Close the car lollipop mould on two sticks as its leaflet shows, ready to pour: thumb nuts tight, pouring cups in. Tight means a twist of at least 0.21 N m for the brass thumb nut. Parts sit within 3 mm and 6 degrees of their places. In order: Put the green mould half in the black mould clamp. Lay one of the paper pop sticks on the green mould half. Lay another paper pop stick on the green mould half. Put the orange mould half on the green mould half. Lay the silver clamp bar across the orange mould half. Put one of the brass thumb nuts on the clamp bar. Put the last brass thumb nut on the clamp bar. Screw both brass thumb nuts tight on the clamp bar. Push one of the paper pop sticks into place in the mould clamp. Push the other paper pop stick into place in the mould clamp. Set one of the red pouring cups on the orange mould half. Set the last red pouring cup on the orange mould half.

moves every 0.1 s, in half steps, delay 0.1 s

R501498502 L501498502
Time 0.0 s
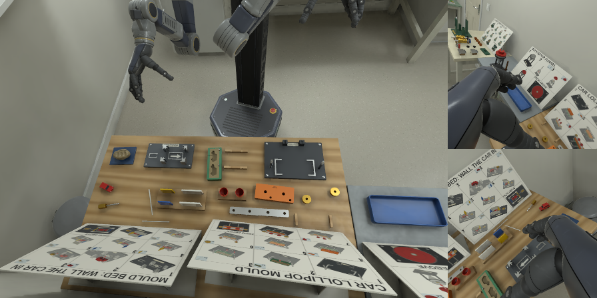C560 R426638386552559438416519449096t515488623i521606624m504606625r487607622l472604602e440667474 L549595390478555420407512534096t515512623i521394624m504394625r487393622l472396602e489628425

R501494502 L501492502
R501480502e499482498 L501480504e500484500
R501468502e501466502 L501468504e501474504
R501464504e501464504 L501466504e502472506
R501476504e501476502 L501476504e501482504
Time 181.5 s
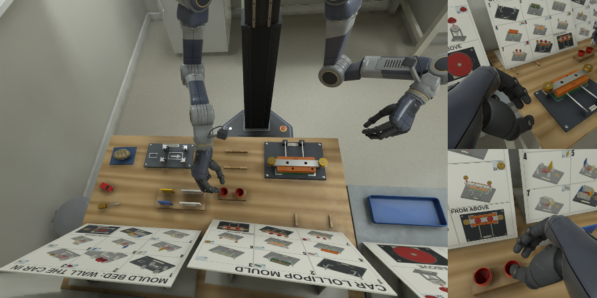C560 R472684319544583466439500421016t515531625i524562625m506563625r491540566l479539559e447667430 L593668355441581506529515595016t515469624i523438625m507438625r490460566l479461560e581667418

R506484504499492503500
R516472511497482505500
R537478522496464512500
R555492532493446517500e494500513
R565496538492436520500e489498512
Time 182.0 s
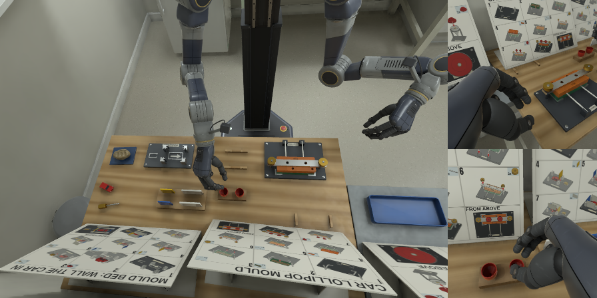C560 R476681321545585471451496413016t515531625i524562625m506563625r491540566l479539559e447667431 L593668355441581506529514595016t515469624i523438625m507438625r490460566l479461560e581667418

R565496538490436520500e484496501
R564498536490436520500
R565498538492436520500
R565498538492434520500
R567498537492434520500
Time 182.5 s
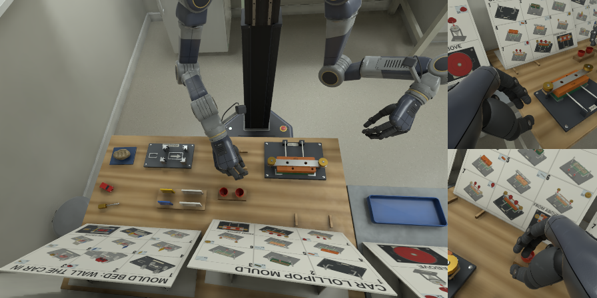C560 R494680331539591490512484402016t515531625i524562625m506563625r491540566l479539559e442666430 L593668355441581506529514595016t515469624i523438625m507438625r490460566l479461560e581667418

R567498537492436520500
R568498539492436520500e461464433
R566498539492436520500e469460426
R566498539492436520500e485458421
R568498541491436518500e500458416
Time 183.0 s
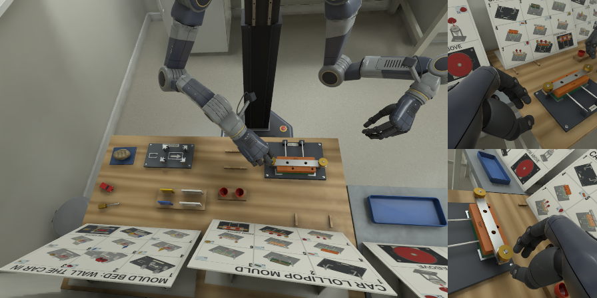C560 R514680343521598502574486434016t515531625i524562625m506563625r491540566l479539559e431655409 L593668355441581506529515595016t515469624i523438625m507438625r490460566l479461560e581667418

R568498541491436518500e514456415
R568500541492438520500e529454417
R563502538491442518500e540456424
R542514526494460513500
R520524515497480505500
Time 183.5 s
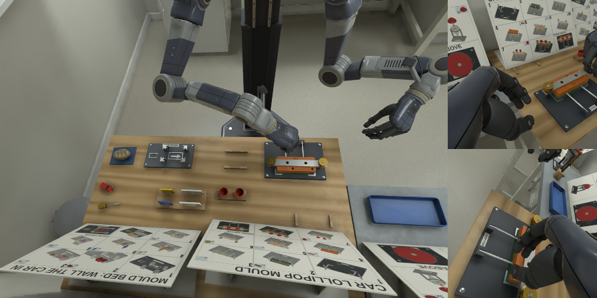C560 R531681353501600501599499487016t515531625i524562625m506563625r491540566l479539559e438644389 L594668355441581506529514595016t515469624i523438625m507438625r490460566l479461560e581667418

R504518507
hold
hold
hold
R499510503
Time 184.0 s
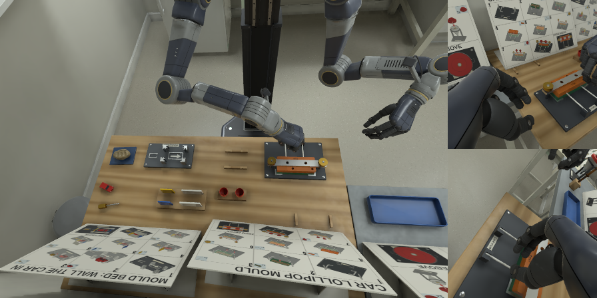C560 R532684354500600500600500492016t515531625i524562625m506563625r491540566l479539559e439645389 L593668355441581506529515595016t515469624i523438625m507438625r490460566l479461560e581667418

R499524503
R498534501
R498536501
R499534503
R499530503
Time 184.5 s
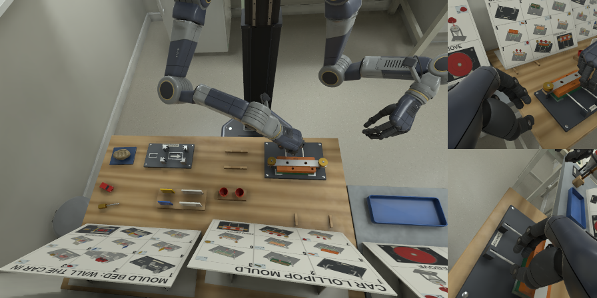C560 R532691354500600500600500492016t515531625i524562625m506563625r491540566l479539559e439647391 L593668355441581506529515595016t515469624i523438625m507438625r490460566l479461560e581667418

R499522503
R498514501
R498506501
hold
hold
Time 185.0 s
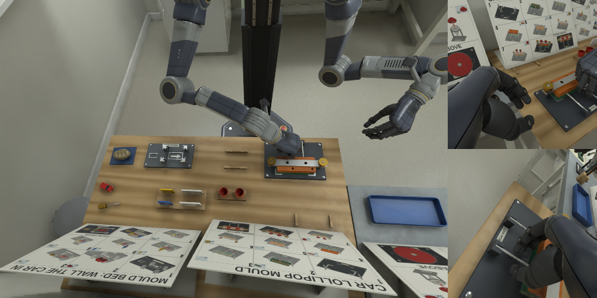C560 R532697354500600500600500492016t515531625i524562625m506563625r491540566l479539559e440649393 L593668355441581506529515595016t515469624i523438625m507438625r490460566l479461560e581667418

Rt500506499i500495500m500496500
hold
Rt500505500i500495500m500496500
Rt500503500i500495500m500496500
Rt500503500i500495500m500496500
Rt500504500i500494500m500495500
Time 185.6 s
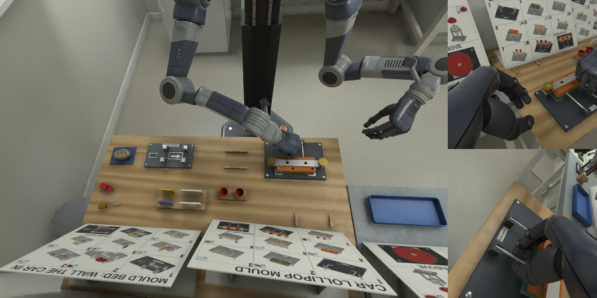C560 R533697354500600500600500491004t515537624i524555626m506557625r491540566l479539559e440649393 L593668355441581506529515595016t515469624i523438625m507438625r490460566l479461560e581667418

Rt500504500i499500499m500495500
Rt500501500i499499499m500499500
Rt500504498i498495498m500499498
Rt500507497i499493498m499498498r500500497l500500497
R497500505l501500497
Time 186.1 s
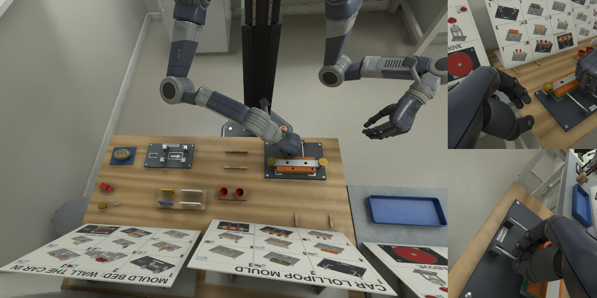C560 R533697354500600500600500492000t515539624i524554626m507555625r491540566l479539559e440649393 L594668355441581506529515595016t515469624i523438625m507438625r490460566l479461560e581667418

R498500507t500505498i499494498m500497499r500500497
R499500509r499500497l501501498
R499500511l500500498
R497500511t501505499r500500497l500500498
R498500513r500501497l500500498
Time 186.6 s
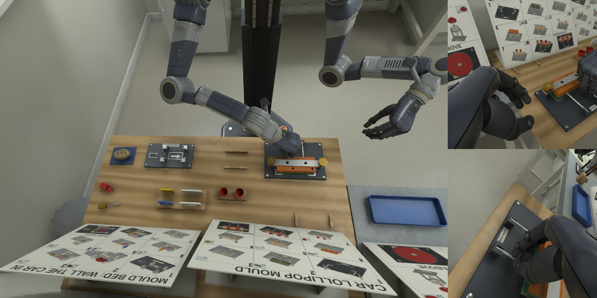C560 R533697355500600500600500491000t514540623i524553626m506553625r490540561l479540555e440649394 L594668355441581506529514595016t515469624i523438625m507438625r490460566l479461560e581667418

R498502513
R497504511
R497504511t503504499r500501499l500501499
R498504513
hold
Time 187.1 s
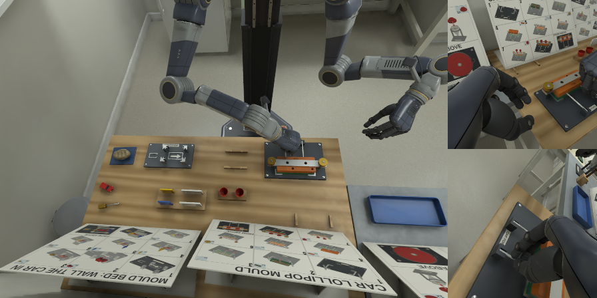C560 R533696356500600500600500491000t514542623i524552625m506553624r490541558l479540553e440650394 L594668355441581506529515595016t515469624i523438625m507438625r490460566l479461560e581667418

hold
R498504507
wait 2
Rt501502500i499498500m500499500
Rt500501500i500501500m500501500
Rt500499500i500502500m500502500
Rt501497500i500503500m500503500
Rt501496500i500503500m500504500
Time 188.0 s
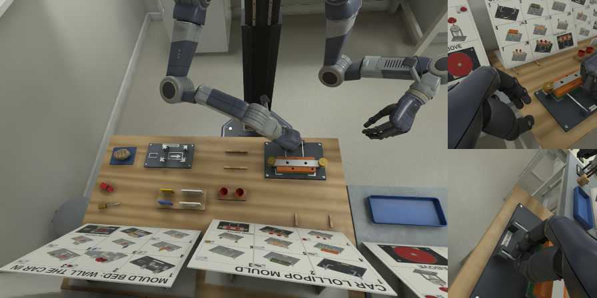C560 R533696357500600500600500491000t514541624i524554626m506554624r490542558l478541552e440650395 L593668355441581506529515595016t515469624i523438625m507438625r490460566l479461560e581667418

Rt501492500i500508499m500507500r500500502l500500502
Rt500492500i500509499m500507500r500499504l500500503
Rt500495501i500506500m500504501l500499503
Rr500500504l500500503
R499498503i500499500l500500502
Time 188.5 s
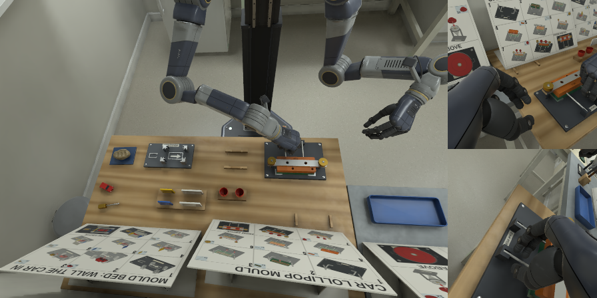C560 R533697357500600500600500491016t514531624i524563625m507562625r490541561l478540556e440650395 L593668355441581506529515595016t515469624i523438625m507438625r490460566l479461560e581667418

Ri500499500r500500502
Rr500500502l500500501
R499488503
R499470503r500499501
R493446498500504500500r500499501l501499501e490482482
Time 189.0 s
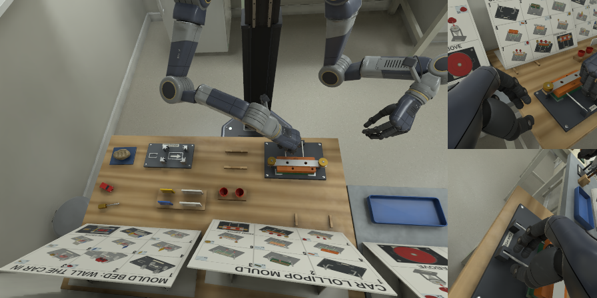C560 R533695358500600500600500492016t515532625i524562625m507562625r490541565l478540558e439650395 L593668355441581506529515595016t515469624i523438625m507438625r490460566l479461560e581667418

R487424494501510497500l501499502e482478483
R472430484503526491500l501499501e473492507
R449458473506546485500
R433484463508560480500
R428496460510564480500
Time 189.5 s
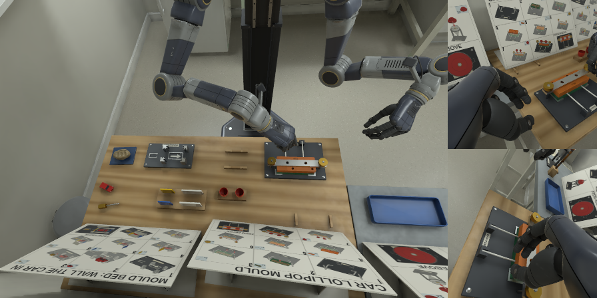C560 R523680351511599502591491460016t515532625i524562625m506562625r490540566l479539559e432651402 L593668355441581506529515595016t515469624i523438625m507438625r490460566l479461560e581667418

R430500460508564480500
R432500459508562480500
R432500461508562480500
R431500462508564480500e526530567
R431502462508564480500
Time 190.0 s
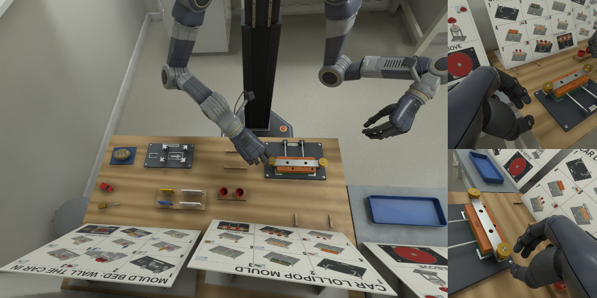C560 R505680339531595498548482414016t515532625i524562625m506562625r490540566l479539559e435662424 L593668355441581506529515595016t515469624i523438625m507438625r490460566l479461560e581667418

R433502463508564480500
R433500463508564480500
R433500463509562482500
R433502463509562482500
R434502465508564480500
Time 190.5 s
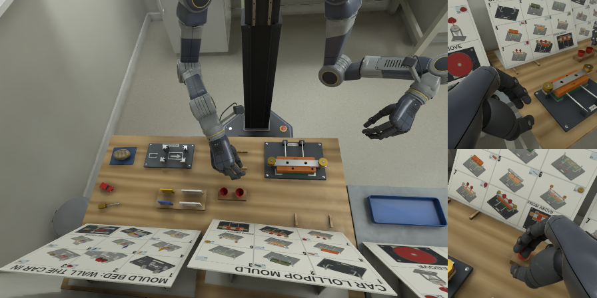C560 R487680328543588483487487402016t515532625i524562625m506562625r490540566l479539559e445667433 L593668355441581506529515595016t515469624i523438625m507438625r490460566l479461560e581667418

R434500465508564480500
R436500464508564480500
R448508471508552485500e488496477
R469520483503530491500
R487522494501514496500
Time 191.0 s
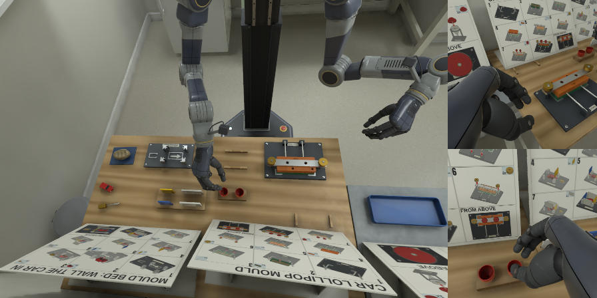C560 R472683319544583467441499420016t515532625i524562625m506562625r490540566l479539559e446667430 L593668355441581506529514595016t515469624i523438625m507438625r490460566l479461560e581667418

hold
hold
hold
R499500503
R500502500t500492500i500507500m500508500
R502506499t500487500i500513500m500513500
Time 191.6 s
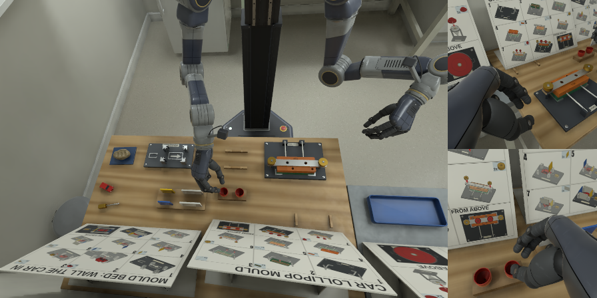C560 R472684318544583466439500421016t515532625i524562625m506562625r490540566l479539559e447667430 L593668355441581506529515595016t515469624i523438625m507438625r490460566l479461560e581667418

R502510499
R502512499
R504514499
R504520499
R504528499
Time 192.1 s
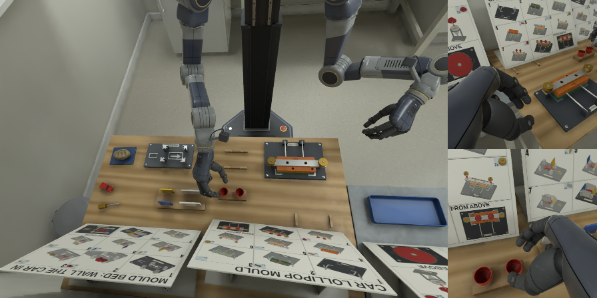C560 R473688318544583466439500421041t515519625i524575625m507575625r490540566l479539559e447667430 L593668355441581506529515595016t515469624i523438625m507438625r490460566l479461560e581667418

R506534498
R504532499
R502522499
R501512502
hold
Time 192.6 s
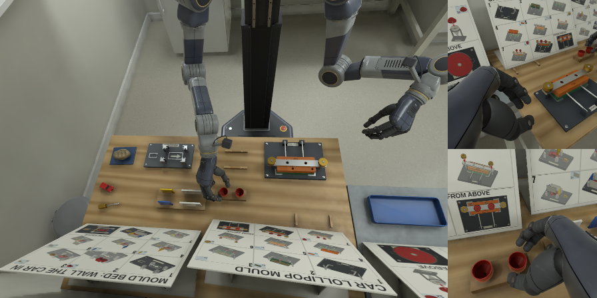C560 R474695317544583466439500421041t515519625i524575625m507575625r490540566l479539559e449667431 L593668355441581506529515595016t515469624i523438625m507438625r490460566l479461560e581667418

hold
R498498501
hold
Rt500508500i500495500m500495500
hold
Rt500507500i500495500m500495500
Rt500506500i500495500m500495500
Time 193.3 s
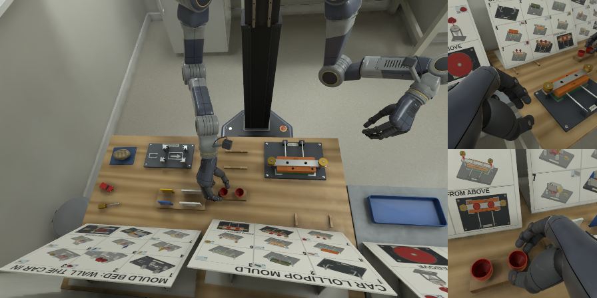C560 R474696317544583466439500421031t515525625i524571625m507571625r490540566l479539559e449667431 L593668355441581506529515595016t515469624i523438625m507438625r490460566l479461560e581667418

Rt500506500i500495500m500495500
Rt500501499i500499500m500495500
Rt501504498i499499499m500499499
Rt501509497i499497499m500498498r500500499l500500499
Rt501514497i499494499m500496498r500500497l500500497
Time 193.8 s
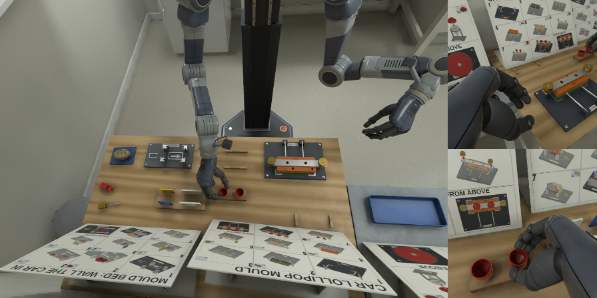C560 R474696317544583466439500421026t515527624i524569625m507567625r490540566l479539559e449667431 L593668355441581506529515595016t515469624i523438625m507438625r490460566l479461560e581667418

hold
R499490503r500500497l501501497
R499474503m499495498r500500497
R499452503l501501498
R499428503r500500497l500500498e474490473
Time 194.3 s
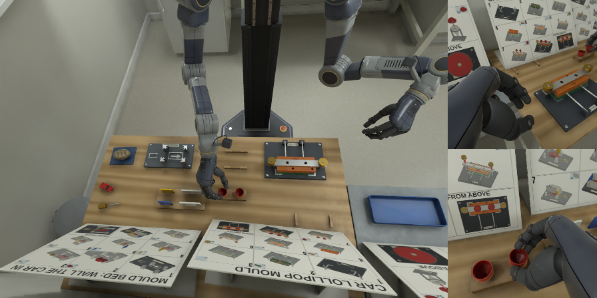C560 R474692317544583466439500421024t515529624i524568626m506567625r490540561l479540555e448667430 L593668355441581506529515595016t515469624i523438625m507438625r490460566l479461560e581667418

R515418506500498500500
R542424513500490500500m500495499r500501497l500500498
R572446521500484500500
R593476528502480499500
R605494531500478500500i499493498r499501499l500501499
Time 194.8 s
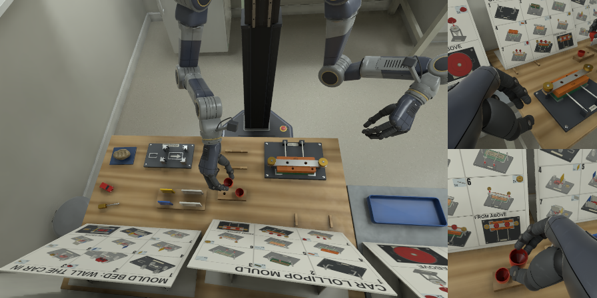C560 R485674320547583470446500416024t515529624i524568626m506567625r491541558l479540552e444665423 L593668355441581506529514595016t515469624i523438625m507438625r490460566l479461560e581667418

R607500532500476500500e505494477
R605500533500476500500e503492470
R605500533500478500500i500494499r500501499l500501499e507492464
R607498532499478498500e512490458
R607498532499476498500e515486455
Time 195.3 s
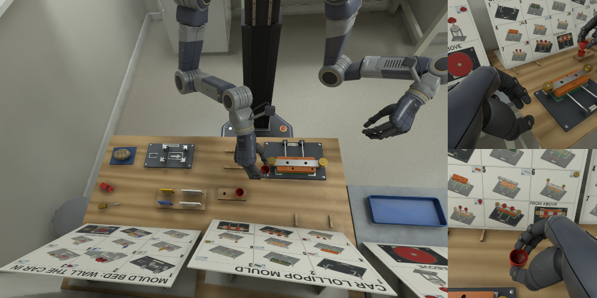C560 R512674328551583479463500407024t515529625i524568625m506567625r490542557l478542551e446664416 L593668355441581506529514595016t515469624i523438625m507438625r490460566l479461560e581667418

R605500533500476500500e520484451
R603498531500478500500e527482449
R589506528499482498500e527484460
R563522519499486498500
R533532512500492500500
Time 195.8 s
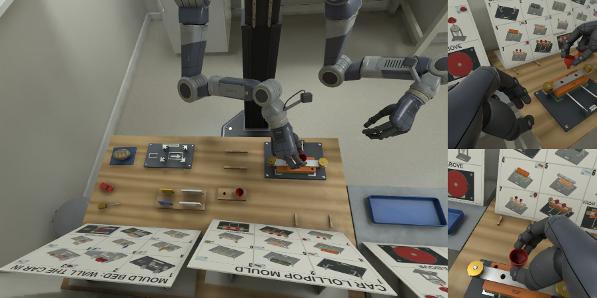C560 R541675336554583490483500401024t515529625i524568626m506567625r490542556l478542551e452659404 L594668355441581506529515595016t515469624i523438625m507438625r490460566l479461560e581667418

R511528507
R499520504
hold
hold
hold
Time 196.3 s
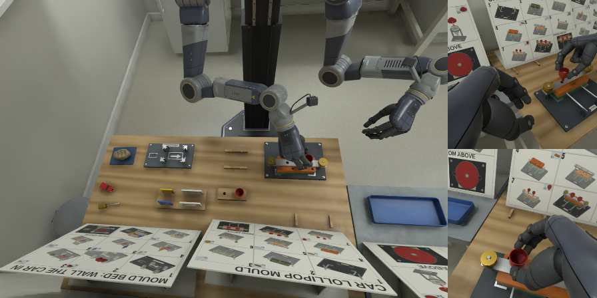C560 R546681338555583493486500401024t515529625i524568626m506567625r490542556l478542551e454660404 L593668355441581506529515595016t515469624i523438625m507438625r490460566l479461560e581667418

hold
R499500503496498499500
R500504506492498501500
R500504506492500502500
R500502506494502502500
R499504504496500499500
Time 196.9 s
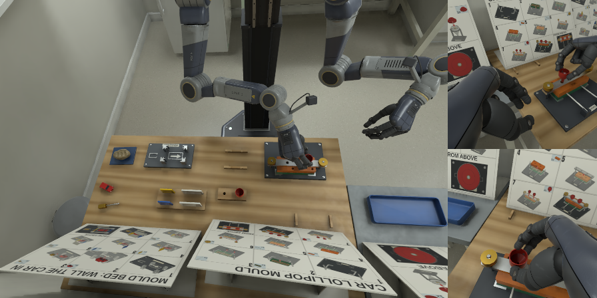C560 R546682338554583489487496401024t515529625i524568626m506567625r490542556l478542551e454661406 L593668355441581506529515595016t515469624i523438625m507438625r490460566l479461560e581667418

R499504503497500499500
R496508501
R499514503
R499518503
R499516503
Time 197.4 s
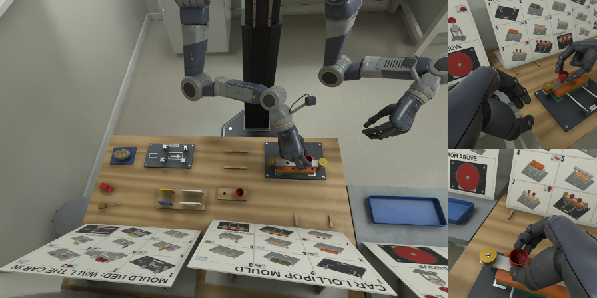C560 R546685339554583488487494401024t515529625i524568626m506567625r490542556l478542551e454662408 L593668355441581506529515595016t515469624i523438625m507438625r490460566l479461560e581667418

R499508503
R499502503
hold
hold
Rt500506499i499497499m500497499
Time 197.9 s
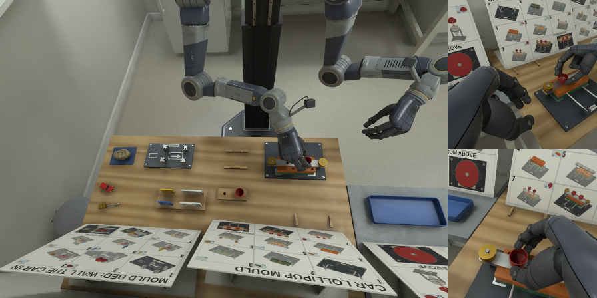C560 R546687339554583487487494401024t514529625i524568626m506567625r490542556l478542551e454662409 L593668355441581506529515595016t515469624i523438625m507438625r490460566l479461560e581667418

Rt499500500i499500500m500499500
Rt500499500i500502500m500502500
Rt500498500i501503500m500503500
Rt501497500i501504500m500504500
Rt501491500i500507500m500507500r500499502l500499501
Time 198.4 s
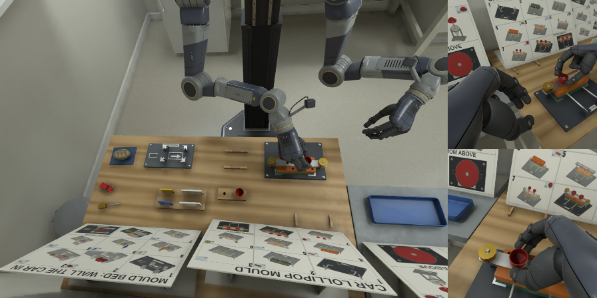C560 R546687339554583488487494401029t514526625i524570625m506570625r490542556l478542551e454662409 L594668355441581506529515595016t515469624i523438625m507438625r490460566l479461560e581667418

Ri499504500m500505500r500497503l501497503
Rr500499506l500499504
Rt500499500r500499504l500499503
Rr500500503l500499505
Rr500500502
